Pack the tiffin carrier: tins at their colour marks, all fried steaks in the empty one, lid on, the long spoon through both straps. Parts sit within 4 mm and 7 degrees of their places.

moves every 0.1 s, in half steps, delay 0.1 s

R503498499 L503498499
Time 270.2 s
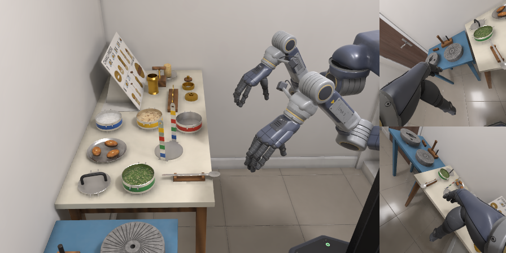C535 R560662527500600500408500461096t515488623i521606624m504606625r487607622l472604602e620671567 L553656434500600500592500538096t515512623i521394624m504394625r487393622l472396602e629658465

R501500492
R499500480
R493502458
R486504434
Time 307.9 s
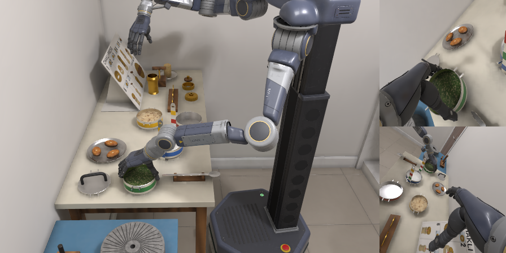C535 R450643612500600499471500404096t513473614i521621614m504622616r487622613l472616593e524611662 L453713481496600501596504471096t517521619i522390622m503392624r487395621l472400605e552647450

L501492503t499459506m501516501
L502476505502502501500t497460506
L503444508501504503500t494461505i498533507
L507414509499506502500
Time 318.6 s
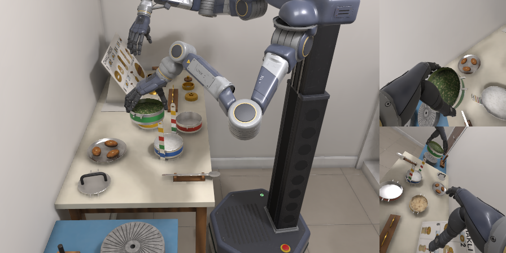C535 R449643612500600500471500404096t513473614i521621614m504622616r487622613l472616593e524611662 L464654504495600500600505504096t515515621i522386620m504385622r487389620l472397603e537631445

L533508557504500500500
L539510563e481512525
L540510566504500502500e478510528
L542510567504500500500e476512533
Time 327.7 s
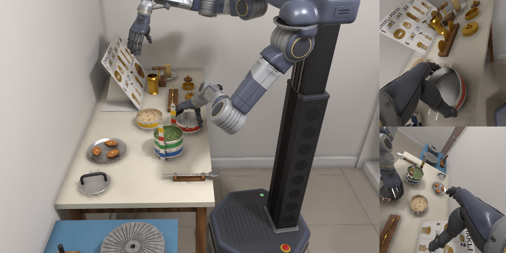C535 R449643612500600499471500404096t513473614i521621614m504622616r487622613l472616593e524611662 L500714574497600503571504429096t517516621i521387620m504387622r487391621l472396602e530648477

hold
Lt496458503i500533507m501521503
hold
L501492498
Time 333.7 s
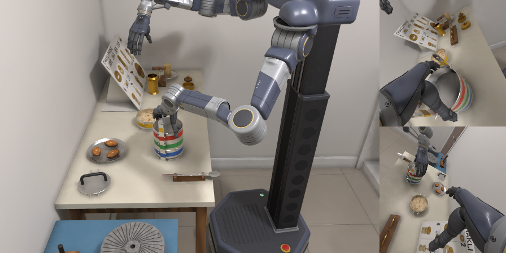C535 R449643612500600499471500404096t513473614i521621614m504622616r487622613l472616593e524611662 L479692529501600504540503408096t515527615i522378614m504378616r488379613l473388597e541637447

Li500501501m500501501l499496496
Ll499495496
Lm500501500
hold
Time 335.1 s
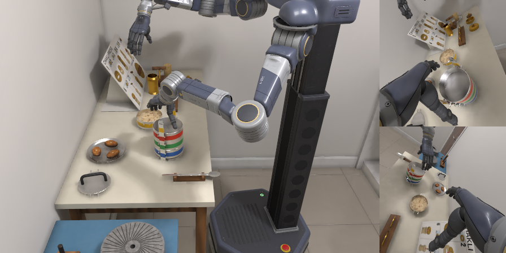C535 R450643612500600499471500404096t513473614i521621614m504622616r487622613l472616593e524611662 L474676519500600503552503414096t515528614i522379615m504379616r488378612l472383593e542629440

L407482464496470500500
L403492478498472499500e448478526
L413494481497476501500e453476526
L439494486497484501500e466484520
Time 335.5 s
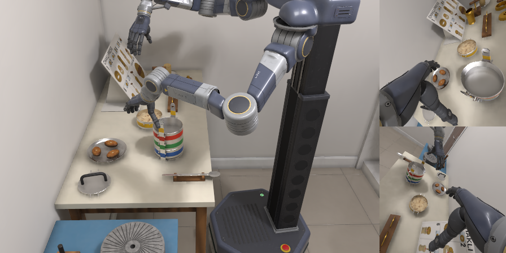C535 R449643612500600500471500404096t513473614i521621614m504622616r487622613l472616593e524611662 L454673512500600501568500427096t515528614i522379615m504379616r488378612l472383593e532624445

L465494490499490502500e479492515
L485496494
L499498497499498502500
hold
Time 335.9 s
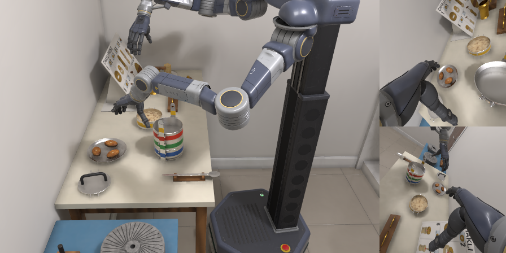C535 R450643612500600500471500404096t513473614i521621614m504622616r487622613l472616593e524611662 L449672511500600500572500430096t515528614i522379615m504379616r488378612l472383593e529623446

L503500499
hold
B507500500
B518499500
B529498500
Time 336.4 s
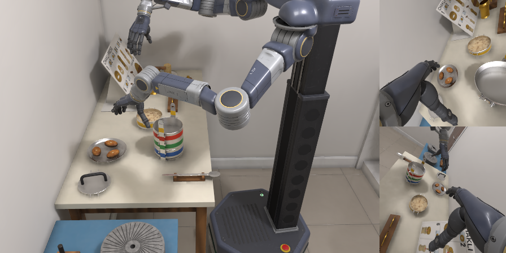C535 R449642612500600499471499404096t513473614i521621614m504622616r487622613l472616593e521611662 L448672511499600500572500430096t515528614i522379615m504379616r488378612l472383593e526623446

B538497500
B543496501
B544496501
B540497500
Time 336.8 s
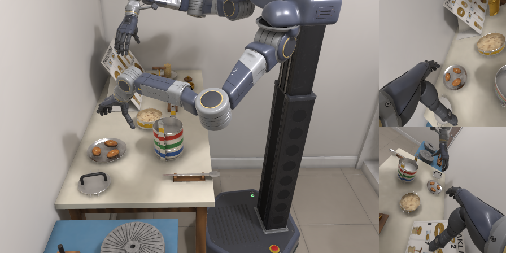C535 R430643610501600500471500404096t513473614i521621614m504622616r487622613l472616593e502611660 L429673510500600500572500431096t515528614i522379615m504379616r488378612l472383593e508623445

B532498500
B522499500
B510500500
hold
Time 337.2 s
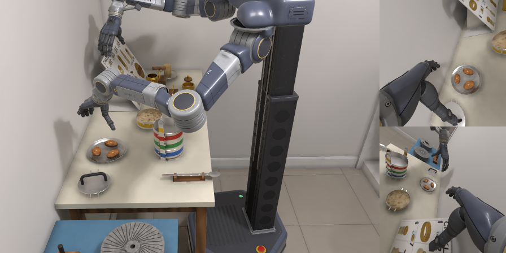C535 R417643610501600500471500404096t513473614i521621614m504622616r487622613l472616593e493611660 L417673509500600500572500431096t515528614i522379615m504379616r488378612l472383593e498623444

hold
hold
hold
hold
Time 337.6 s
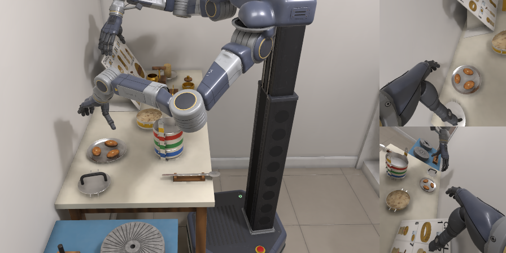C535 R419642610500600499471499404096t513473614i521621614m504622616r487622613l472616593e493611660 L418672509499600500572500431096t515528614i522379615m504379616r488378612l472383593e498623444

hold
hold
hold
hold
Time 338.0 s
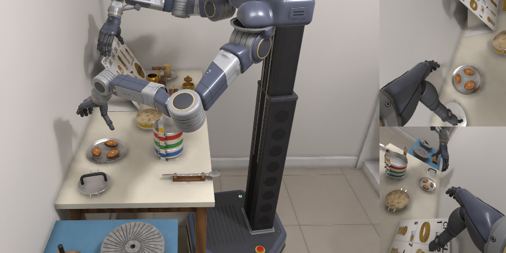C535 R418643609500600500471500404096t513473614i521621614m504622616r487622613l472616593e493611660 L417673509500600500572500431096t515528614i522379615m504379616r488378612l472383593e498623444

hold
Lt500499501i499502501m500504501r500501500
Lt500495503i497506504m500528503r499515505l500502501
Lt502490506i495511507m500562487r500556499l502531514
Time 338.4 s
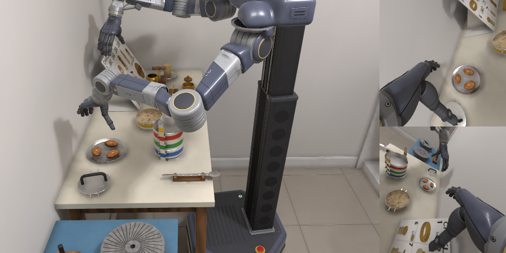C535 R418643610500600499471500404096t513473614i521621614m504622616r487622613l472616593e493611660 L417672509500600500572500431096t515527615i521380616m504382617r488379612l472383593e498623444

Lt501488507i495512507m501564469r502572475l505566502
Lt502490506i497510505m503543459r503557451l506570471
Lt502494503r503525458l505541456
Lt499497501l502510467
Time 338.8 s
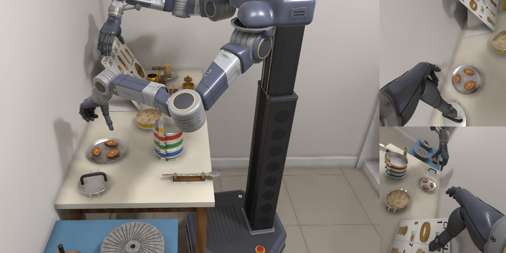C535 R418643610500600499471500404096t513473614i521621614m504622616r487622613l472616593e493611660 L417672509500600500572500431076t517514622i516393623m506454582r490458578l478458583e498623444

Lm500501496r500501494l500501487
Lt498493502i500502501r500500498l501500495
L503506503499500502500t499485502i500510502
L507516509497500503500t499485501i499511501m500500499
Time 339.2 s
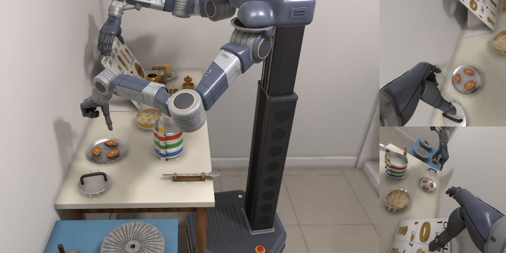C535 R418643610500600499471500404096t513473614i521621614m504622616r487622613l472616593e493611660 L417673509499600500572500431063t516506625i515399625m506456575r490460566l479461560e498623444

L511534520493500508500t500489499i500513500
L515552528487500510500t500492499i500511499
L520568536484500513500t500487500i500512500
L521578543483500515500t500493500i500512500e495532528
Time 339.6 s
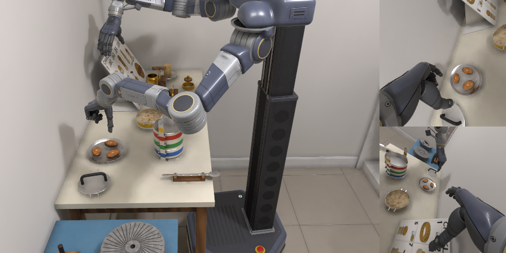C535 R418643609500600500471500404096t513473614i521621614m504622616r487622613l472616593e493611660 L419682513494600492572499431043t515493624i515414625m506456574r490460566l479461560e498627447

L519576543485500515500t500495500i500506500e495534533
L518566535486500514500t500497500i500504500e499536534
L514548525489500511500e499530528
L509530515493500508500t500502500i500500501
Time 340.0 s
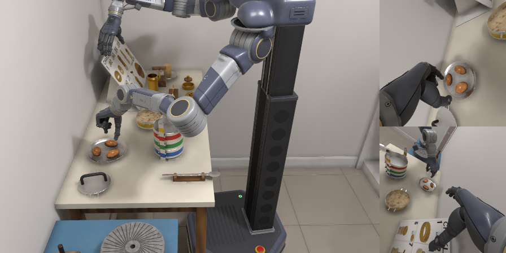C535 R418643610500600499471500404096t513473614i521621614m504622616r487622613l472616593e493611660 L423698522484597481572498431031t515485624i515423625m506456574r490460566l479461560e498635454

L506514507t500494499i500507499m500500499r500500499l500500499
Lt500499500i500501500m500500501r500499500l500499500
Lt500498500m500500501r500499500l500499500
L502498496r500500501l500500501
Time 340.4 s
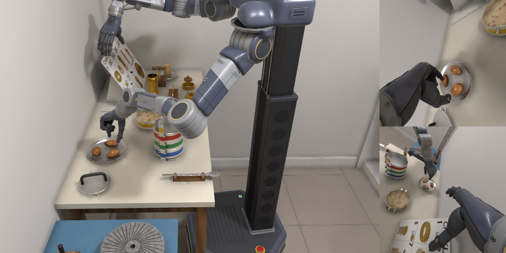C535 R418643610500600499471500404096t513473614i521621614m504622616r487622613l472616593e492611660 L423701523482596479572498431028t515483624i515425625m506456575r490459566l479460560e498636455

Ll500501500
hold
hold
L502498496
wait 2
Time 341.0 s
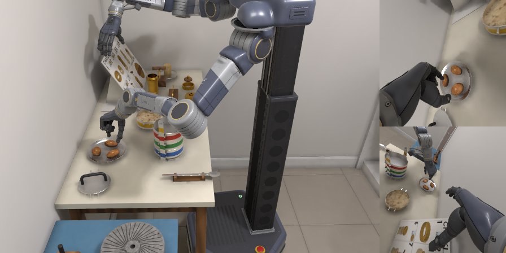C535 R418643610500600499471500404096t513473614i521621614m504622616r487622613l472616593e492611660 L423700523482596479572498431028t515483624i515424625m506456575r490460567l478461560e498636455

hold
L501508498
L499520497
L495536496499498502500
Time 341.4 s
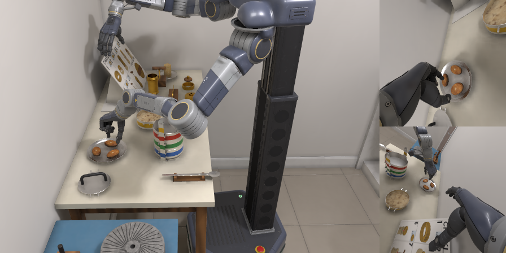C535 R418643610500600499471500404096t513473614i521621614m504622616r487622613l472616593e492611660 L422703523482596479572499431028t515483624i515424625m506456575r490460567l478461560e499637455

L494550493
L499556497
L501552498
L503540499e498508514
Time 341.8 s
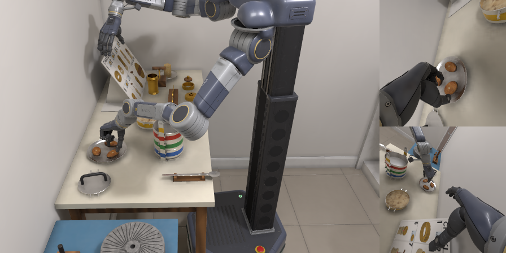C535 R418643610500600499471500404096t513473614i521621614m504622616r487622613l472616593e492611660 L421714522482596478573498432028t515483624i515424625m506456575r490460567l478461560e500641459

L503526499
hold
L503502497
hold
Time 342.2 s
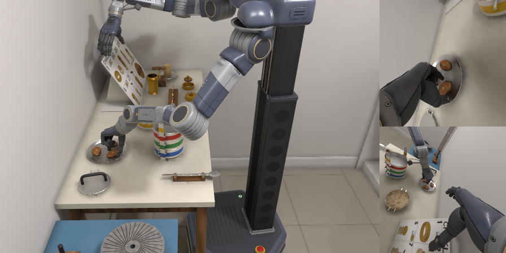C535 R418643610500600499471500404096t513473614i521621614m504622616r487622613l472616593e493611660 L421718522481596478573499432026t515481624i515424625m506456575r490460567l478461560e500642460

Lt500502501
Lt501497501i500504500
Lt501496500i500505500
L502502496501500498500t501495500i500505500
Lt500495500i500505500
Lt500496500i500505500
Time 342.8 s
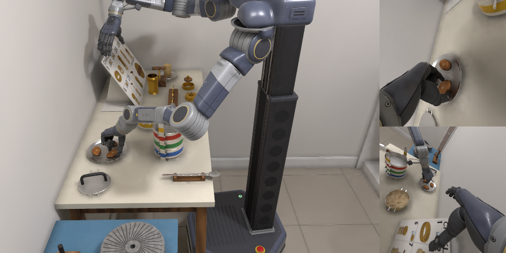C535 R418643610500600499471500404096t513473614i521621614m504622616r487622613l472616593e492611660 L421718522482596479573498432020t515477625i515428626m506456575r490460567l478461560e499642460

Lt500498499i500503499m500500499r500500499
Lt500494498i500507498m500500497r500500497l501499498
Li501507498
Lt501492499m500500497r500500497l501500497
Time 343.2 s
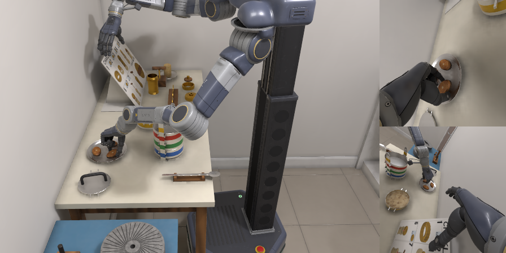C535 R418643610500600499471500404096t513473614i521621614m504622616r487622613l472616593e493611660 L421718522482596479573498432018t515476624i515431625m506456573r490460565l479461558e499642460

Lm500500497r500500497l500500498
Lm500500497r500500497l500500498
Lt500493499m500500497r500500497l500500498
hold
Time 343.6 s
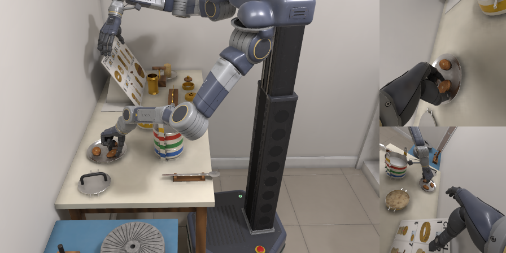C535 R418643610500600499471500404096t513473614i521621614m504622616r487622613l472616593e493611660 L421718522482596479573498432017t516475624i516431625m506456569r490460561l479461556e499642460

Lm500500497r500499498l501499498
hold
L503498499
L503486499m500499498r500499498l500499499
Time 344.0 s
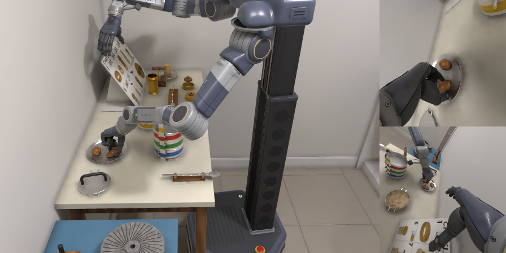C535 R418643610500600499471500404096t513473614i521621614m504622616r487622613l472616593e493611660 L421718522482596479573498432017t515475624i516431625m506456566r490459559l479460553e499642460

L503472499
L502446496500496500500
L502426496500490500500
L500418494500478500500
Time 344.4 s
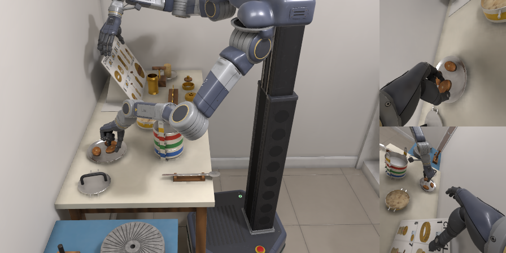C535 R418643610500600499471500404096t513473614i521621614m504622616r487622613l472616593e493611660 L421707522483596478575498434018t515475624i516431625m506455564r490458558l479459552e499639457

L501418492500468500500e491488496
L501418492499466502500e485484500
L499420491499466502500e480484507
L499422491500464500500e478482512
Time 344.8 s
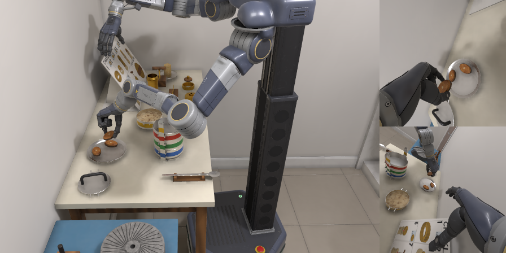C535 R418643610500600499471500404096t513473614i521621614m504622616r487622613l472616593e492611660 L421690520488596475589499455018t515475624i516431625m506455564r490458558l479459552e497637457

L499422491500464500500e472478515
L499420491500464500500e469474518
L500420489500464500500e468472519
L499422491500466500500e467468521
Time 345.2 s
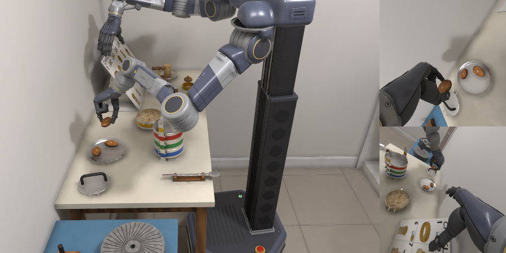C535 R418643610500600499471500404096t513473614i521621614m504622616r487622613l472616593e493611660 L421672518495596473598499481018t515475624i516431625m506455564r490458558l479459552e491631460

L499430491498468499500e467468523
L501446492498476499500
L502464494500484500500
L502482496500492500500
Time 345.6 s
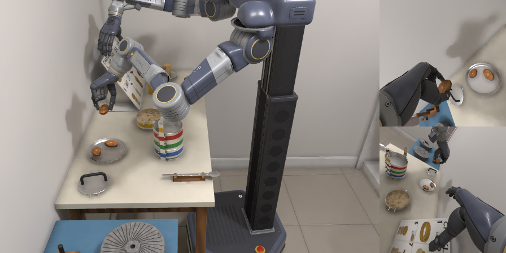C535 R418643610500600499471500404096t513473614i521621614m504622616r487622613l472616593e493611660 L421660517501596472600499500018t515475624i516431625m506455564r490458558l479459552e486626464

hold
hold
B496499500
B486496500
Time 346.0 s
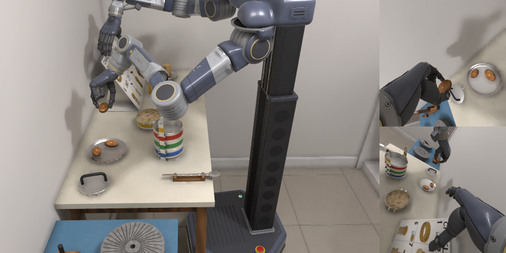C535 R418643610500600500471500404096t513473614i521621614m504622616r487622613l472616593e493611660 L421660517501596472600499501018t515475624i516431625m506455564r490458558l479459552e486626464

B471493501
B458489502
Lt501493498i500506499r499499500 B449487502
B445486501
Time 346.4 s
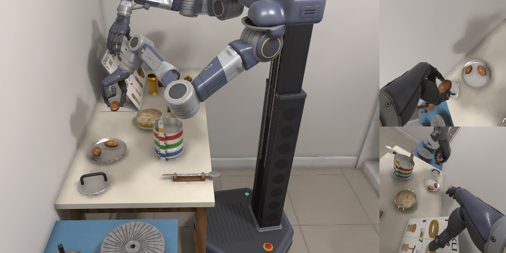C535 R434643615500600500472500404096t513473614i521621614m504622616r487622613l472616593e509611667 L437660522501596472600499501017t515475624i515431625m506455564r490458558l479459552e502626470

B447487501
B455488501
B466491501
B480495501
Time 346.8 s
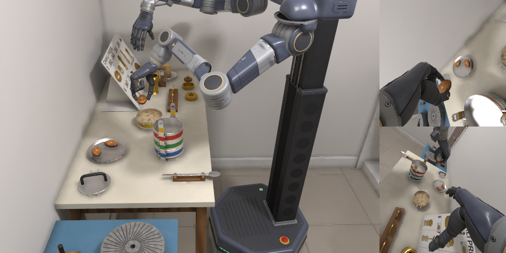C535 R454642624500600499472499404096t513473614i521621614m504622616r487622613l472616593e527611674 L458659531501596472600499501017t516475624i515430625m506455564r490458558l479459552e522626478

hold
hold
hold
hold
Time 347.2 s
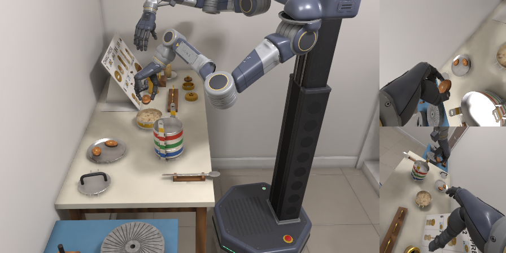C535 R454643623501600500472500404096t513473614i521621614m504622616r487622613l472616593e528611674 L457660530502596472600499502017t516475624i515430625m506455564r490458558l479459552e523626479

hold
hold
hold
hold
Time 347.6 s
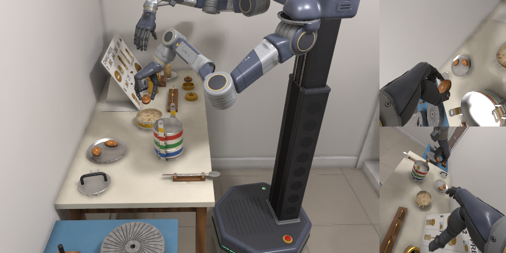C535 R455642624500600499472499404096t513473614i521621614m504622616r487622613l472616593e529611675 L459659531501596472600499501017t516475624i515430625m506455564r490458558l479459552e523626479

hold
hold
L515502495
L529504492
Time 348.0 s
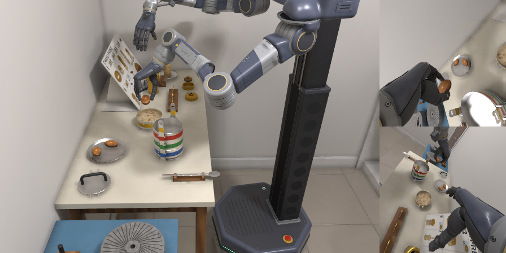C535 R454643624500600499472500404096t513473614i521621614m504622616r487622613l472616593e529611675 L459660530501596472600499501017t516475624i515430625m506455564r490458558l479459552e524626478

L550512484501500503500
L566520475
L577526471502502501500t500495499i501507499e549532460
L576532473502502501500e553532459
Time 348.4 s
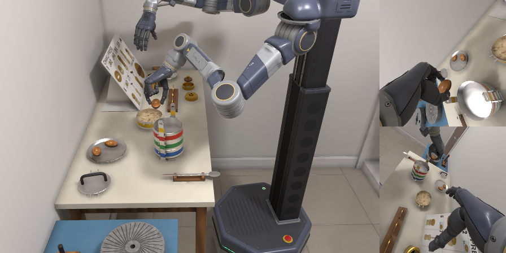C535 R455643624500600499472500404096t513473614i521621614m504622616r487622613l472616593e529611675 L472664526500596473600500501017t516475624i515430625m506455564r490458558l479459552e532633471

L558552480e550536473
L532572490500500500500e544536488
L515578495e534530497
L505572498e525524502
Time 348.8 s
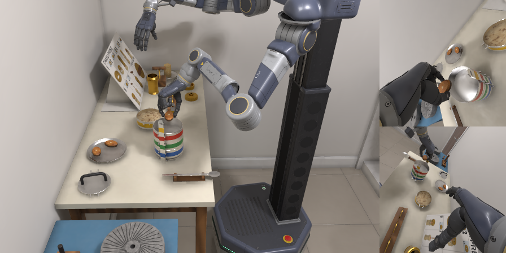C535 R455643624500600499472500404096t513473614i521621614m504622616r487622613l472616593e529611675 L480678524499596473600501500018t515475624i515431625m506455564r490458558l479459552e542640467

L503554499e516516502
L503536499
L503530499
L503528499
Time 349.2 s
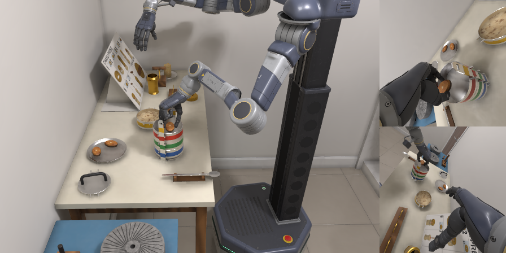C535 R455643624500600499472500404096t513473614i521621614m504622616r487622613l472616593e529611675 L480689524499596473600501500018t515475624i515431625m506455564r490458558l479459552e545643468

L503528499
L501526498
L501524498
L503520499
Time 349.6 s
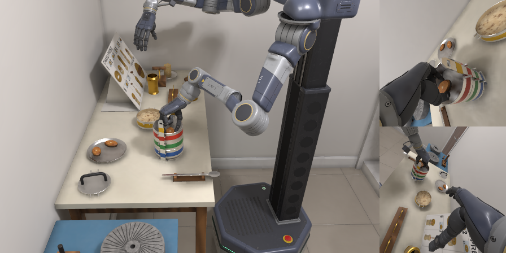C535 R455643624500600499472500404096t513473614i521621614m504622616r487622613l472616593e529611675 L480694524499596473600501501018t515475624i515431625m506455564r490458558l479459552e547645469

L503512499
Lt500495499i501505499
L501500498t500498500i500502500
Lt500501500i500499500
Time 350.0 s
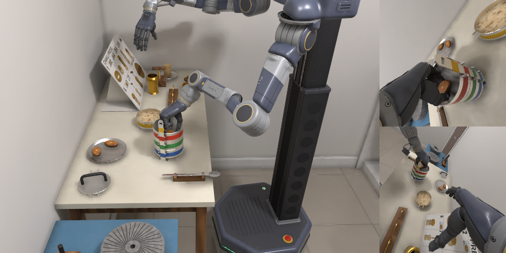C535 R455643624500600499472500404096t513473614i521621614m504622616r487622613l472616593e529611675 L480696524499596473600501500018t515476624i515430625m506455564r490458558l479459552e548646469

Lt500502500i500498500
Lt500503500i500497500
Lt500502500i500498500
Lm500500502r500501501l500500501
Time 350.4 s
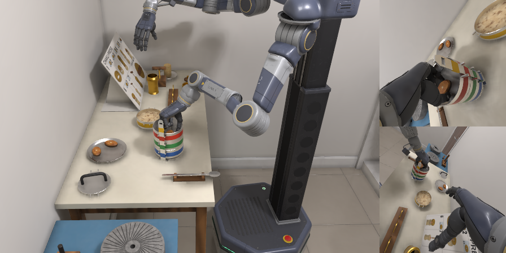C535 R455643624500600499472500404096t513473614i521621614m504622616r487622613l472616593e529611675 L480696524499596473600501500022t515478624i515427625m506455564r490458558l479459552e548646469

Lt500501500m500501505r500500503
Lm500500506r500500504l501503503
Lm500500506r500500504l501502504
Lm500501505r500500503
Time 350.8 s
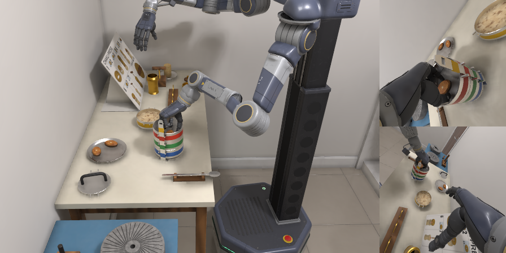C535 R455643624500600499472500404096t513473614i521621614m504622616r487622613l472616593e529611675 L480696524499596473600501500023t515479624i515427625m506456571r490458562l479461556e548646469

Lr500500502l500500502
L502498501m500500502r500500502l500500502
L498494504493500501500
L494490508487500501500r500501501l500500502
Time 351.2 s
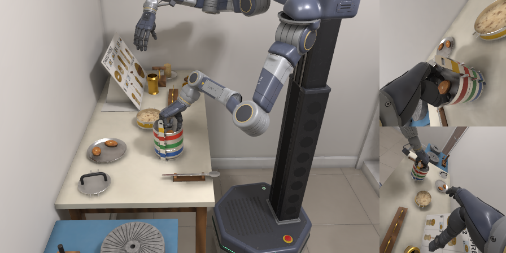C535 R455643624500600500472500404096t513473614i521621614m504622616r487622613l472616593e529611675 L479696524499596471600501500023t515479624i515427625m506456574r490458564l479461558e546646470

L493482512485500500500t500501500r500501501e458484524
L493472512485500500500
L498454506r500501501
L502442501
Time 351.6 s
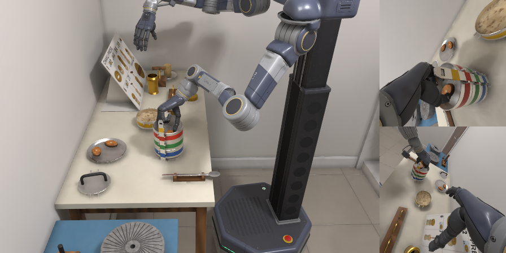C535 R454643624500600499472500404096t513473614i521621614m504622616r487622613l472616593e529611675 L478689526499593462600501500024t515480624i515427625m506456574r490460566l478461560e539642474

L503448497
L503464497
L503482499
hold
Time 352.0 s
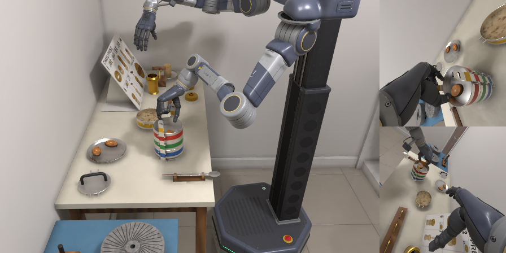C535 R455643624500600500472500404096t513473614i521621614m504622616r487622613l472616593e529611675 L478681526499593462600501500024t515480624i515427625m506456574r490460566l478461560e537640474

hold
hold
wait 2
L505488498504504500500
L509476499510508497500
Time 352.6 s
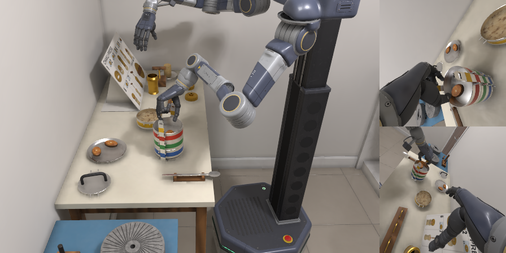C535 R455643624500600499472500404096t513473614i521621614m504622616r487622613l472616593e529611675 L478681526499593463600501500024t515480624i515427625m506456574r490460566l478461560e538640473

L513460499517512496500e513488469
L518448499523518496500
L518442499526520495500
L518442499526520495500
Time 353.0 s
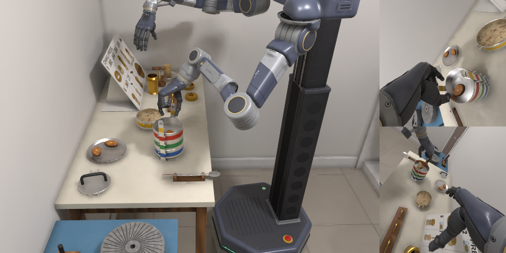C535 R455643624500600499472500404096t513473614i521621614m504622616r487622613l472616593e529611675 L480672527498597476599499489024t515480624i515427625m506456574r490460566l478461560e542638466

L517442501528520496500
L517446501526518495500
L513458499519514495500e515490478
L509470499514510497500
